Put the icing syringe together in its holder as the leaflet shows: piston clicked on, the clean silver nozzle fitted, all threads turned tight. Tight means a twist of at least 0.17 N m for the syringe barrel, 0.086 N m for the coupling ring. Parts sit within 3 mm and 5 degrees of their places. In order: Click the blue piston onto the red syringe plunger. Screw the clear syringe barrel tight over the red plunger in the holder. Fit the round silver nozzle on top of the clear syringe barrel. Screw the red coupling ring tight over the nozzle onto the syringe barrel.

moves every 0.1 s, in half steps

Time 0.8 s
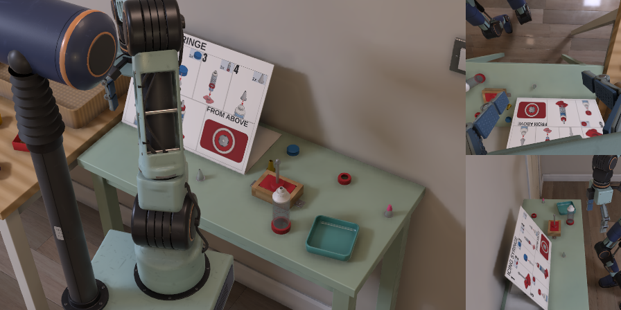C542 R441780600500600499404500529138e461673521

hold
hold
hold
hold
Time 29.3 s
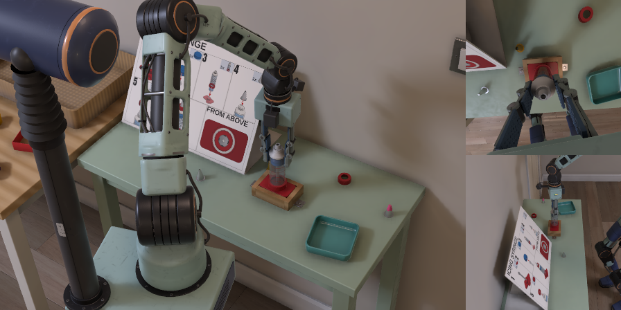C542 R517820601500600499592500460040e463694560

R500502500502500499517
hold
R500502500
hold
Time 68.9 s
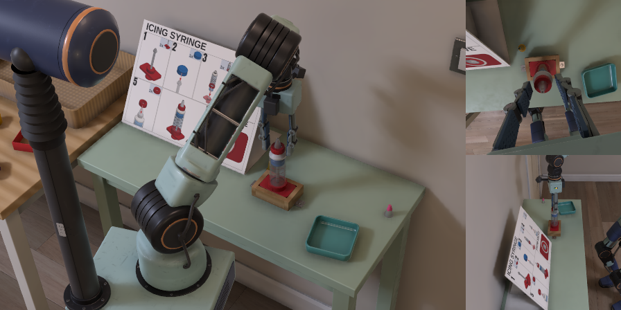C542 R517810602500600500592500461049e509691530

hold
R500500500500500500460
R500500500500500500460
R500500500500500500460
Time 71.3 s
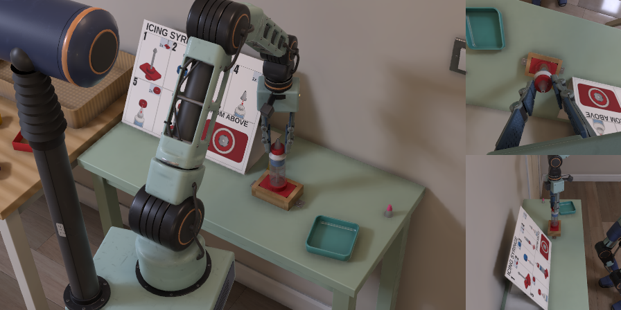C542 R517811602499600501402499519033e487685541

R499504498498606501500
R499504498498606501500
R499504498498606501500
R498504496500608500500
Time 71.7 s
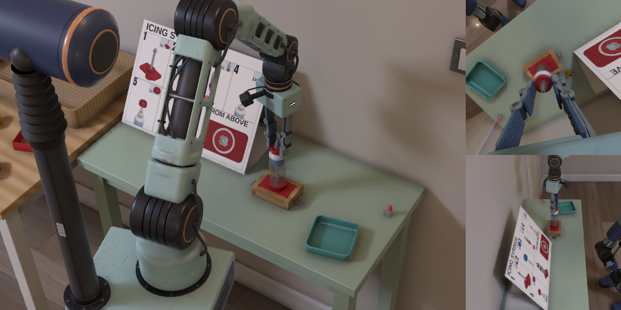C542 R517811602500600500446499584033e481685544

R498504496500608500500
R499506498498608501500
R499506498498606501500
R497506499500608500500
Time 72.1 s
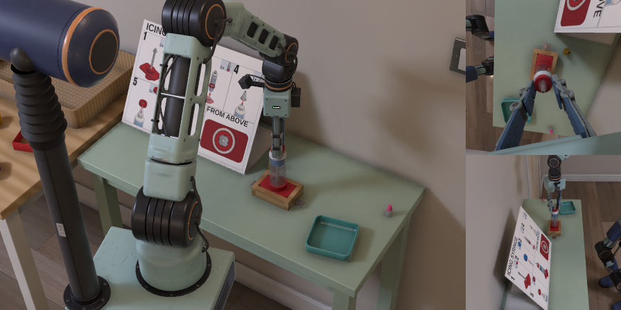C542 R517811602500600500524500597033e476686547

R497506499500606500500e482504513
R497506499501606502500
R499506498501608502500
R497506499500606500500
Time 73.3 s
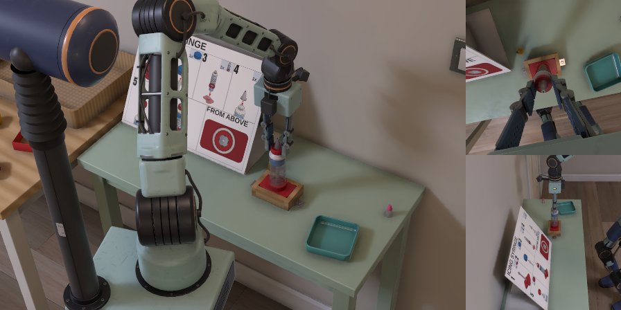C542 R517811601500600500583500445033e462690555

R500506500500514500500
hold
hold
R500500500500500500500
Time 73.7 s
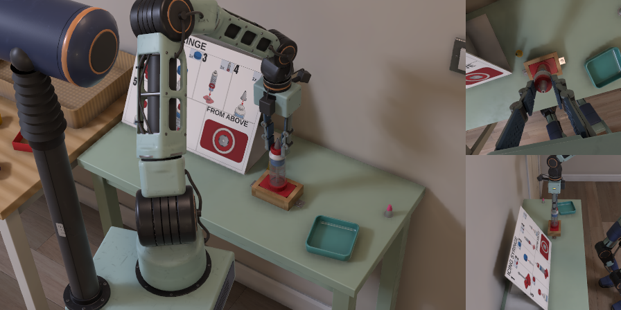C542 R517811601500600500580500440033e461690555

hold
hold
hold
R500500500500500500523
hold
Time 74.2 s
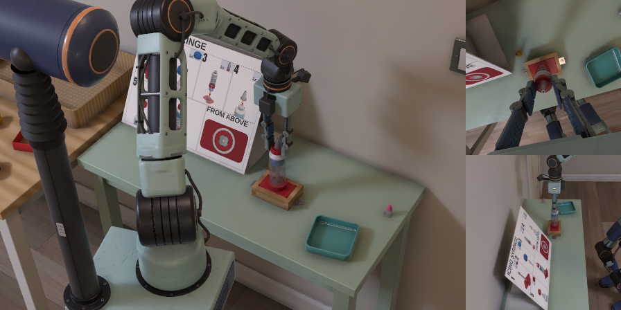C542 R517811601500600500580500440035e461690555

hold
hold
hold
hold
R500496500
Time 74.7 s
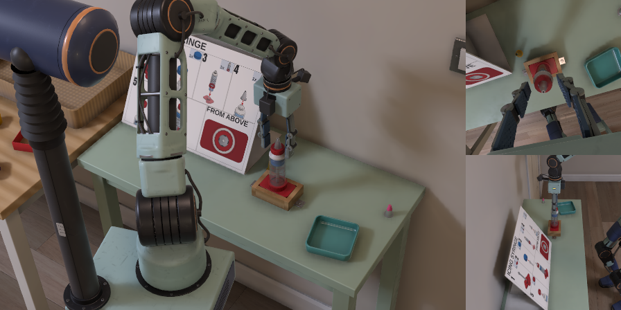C542 R517811601500600500580500440056e461690555

R500476500
R498454496
R496430491501490502500
R493416484498478501500
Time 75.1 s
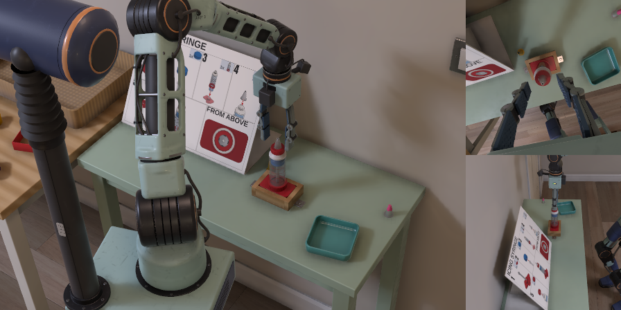C542 R516802601500600501582500442056e460686549

R483418466498466501500
R474432452500460500500
R478448455500466500500
R483466468498476501500
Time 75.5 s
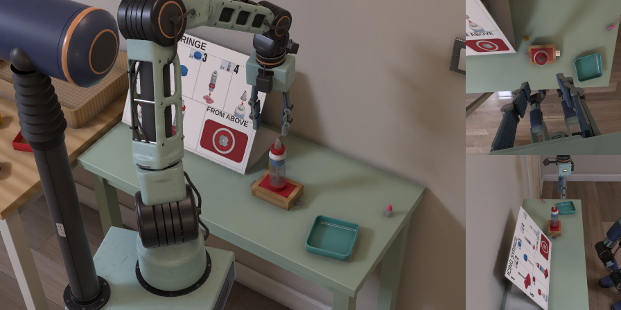C542 R512786592500600501594500465056e460677533

R491484484
R495496494498496501500
hold
hold
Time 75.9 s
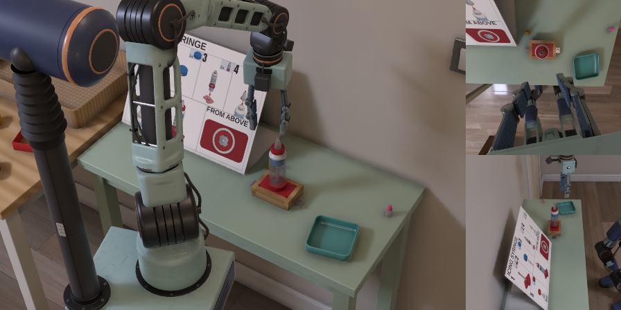C542 R511784590500600500596500471056e460675529

hold
hold
hold
hold
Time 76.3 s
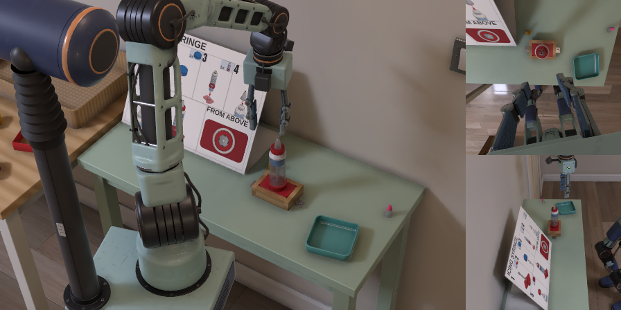C542 R511784590500600500596500470056e460675530

hold
hold
hold
hold
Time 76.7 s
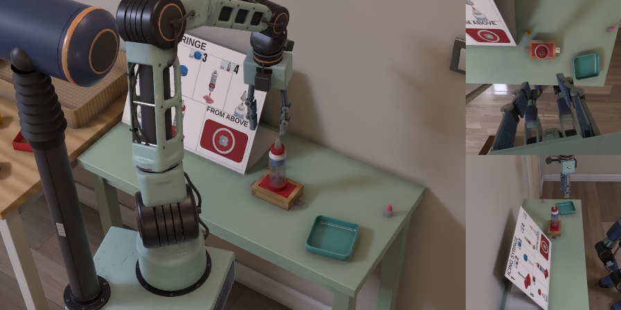C542 R511784590500600500596500470056e460675530

done
